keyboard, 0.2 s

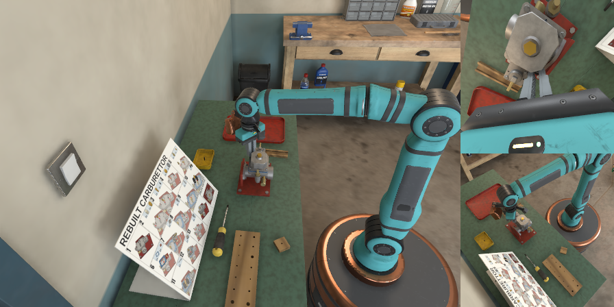R 51 754 851, 3 100 -4, -80 0 -60, 9. Camera 871, -3 66 75, 100 4 0

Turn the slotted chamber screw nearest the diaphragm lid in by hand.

> x1
